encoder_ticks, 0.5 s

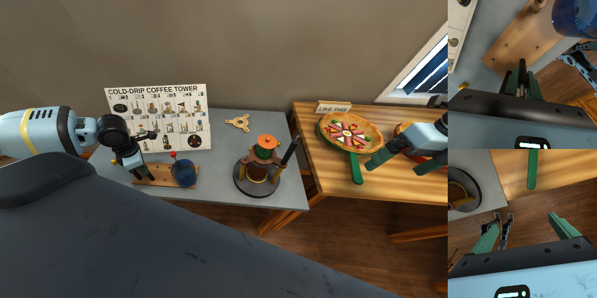R joints 124 56 -95 104 -82 93 -145, 483 -300 1042, 0 0 -100, 24 -97 0, 104. L joints 119 86 -122 125 76 -70 1, 333 414 854, 0 0 -100, -65 -76 0, 17. Torso joints 448. Base. Head 20 52. Camera 161 26 1355, 58 21 -78, 34 -94 0
3461,2682,967,3234,1117,3112,395,104,3404,3028,662,3474,2911,1251,2056,17,448,0,0,2048,2278,2635

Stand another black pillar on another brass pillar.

3460,2681,967,3233,1117,3111,394,104,3441,3040,722,3502,2965,1169,2056,12,448,0,0,2048,2277,2635
